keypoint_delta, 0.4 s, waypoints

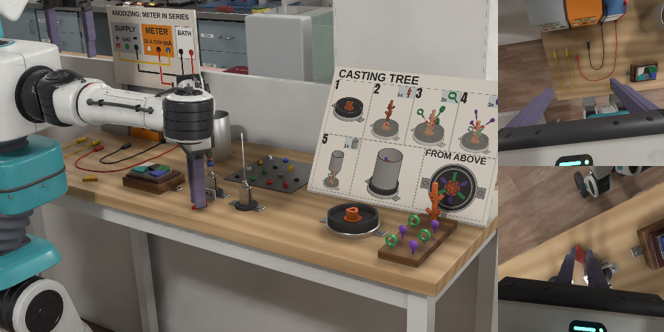R -155 640 1509, -1 100 0, -33 0 94, 23. L -489 359 1905, 0 100 0, 81 0 -58, 128. Base. Camera 658, -2 35 94, 100 6 0

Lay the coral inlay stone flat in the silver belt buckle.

R497488500494500523510500480
